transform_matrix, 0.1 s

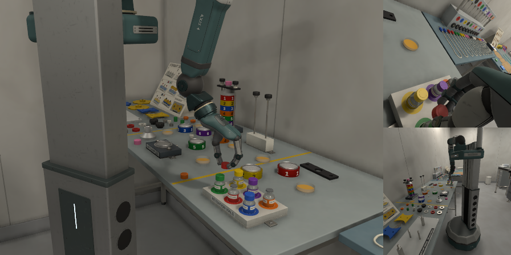R 53 -379 103, 0 1 -100, -6 -100 -1, 18, tips 15 29 125, 24 62 126, 6 62 125. Base. Camera -742 -731 444, 83 48 -27, 51 -86 1
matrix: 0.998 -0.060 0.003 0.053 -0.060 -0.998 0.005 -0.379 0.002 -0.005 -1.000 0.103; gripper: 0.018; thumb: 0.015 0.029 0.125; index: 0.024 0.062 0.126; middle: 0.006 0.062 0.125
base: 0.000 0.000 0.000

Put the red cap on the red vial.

matrix: 0.990 -0.138 -0.004 0.016 -0.138 -0.990 0.000 -0.414 -0.004 0.000 -1.000 0.099; gripper: 0.003; thumb: 0.017 0.041 0.121; index: 0.023 0.055 0.123; middle: 0.006 0.057 0.123
